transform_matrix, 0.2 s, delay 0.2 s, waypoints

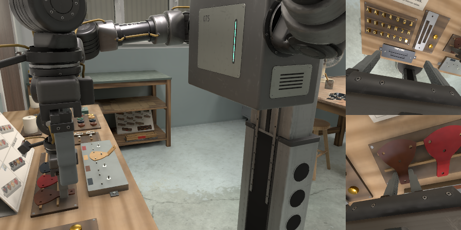R 547 -93 22, 0 0 -100, -4 -100 0, 26. L 535 249 272, 0 0 -100, 0 -100 0, 110. Base. Camera 539 655 450, -38 -88 -29, -92 39 1
right matrix: 0.999 -0.043 -0.003 0.547 -0.043 -0.999 0.003 -0.093 -0.003 -0.003 -1.000 0.022; gripper: 0.026
left matrix: 1.000 0.000 -0.001 0.535 0.000 -1.000 0.000 0.249 -0.001 0.000 -1.000 0.272; gripper: 0.110
base: 0.000 0.000 0.000

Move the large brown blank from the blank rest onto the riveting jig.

right matrix: 0.999 -0.044 -0.002 0.532 -0.044 -0.999 0.003 -0.104 -0.002 -0.003 -1.000 0.046; gripper: 0.000
left matrix: 1.000 0.000 0.000 0.535 0.000 -1.000 0.000 0.249 0.000 0.000 -1.000 0.272
base: 0.000 0.000 0.001
